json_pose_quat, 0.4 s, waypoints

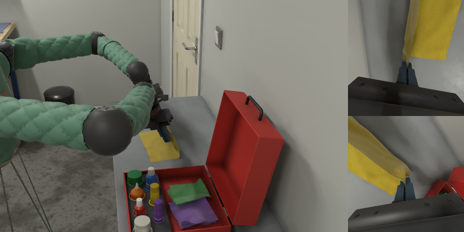R 729 -87 86, 41 0 -91, 78 -52 35, 2. L 727 142 86, 41 0 -91, -91 8 -41, 2. Base. Camera 532 -1376 831, 15 88 -45, 99 -17 1
{"right": {"position": [0.729, -0.087, 0.086], "rotation": [0.102, 0.852, 0.480, 0.183], "gripper": 0.002}, "left": {"position": [0.727, 0.142, 0.086], "rotation": [0.152, -0.662, 0.720, -0.141], "gripper": 0.002}, "base": [0.000, 0.000, 0.000]}

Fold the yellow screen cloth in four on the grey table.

{"right": {"position": [0.705, -0.087, 0.062], "rotation": [0.155, 0.819, 0.488, 0.258], "gripper": 0.000}, "left": {"position": [0.703, 0.141, 0.063], "rotation": [0.223, -0.644, 0.703, -0.202], "gripper": 0.000}}
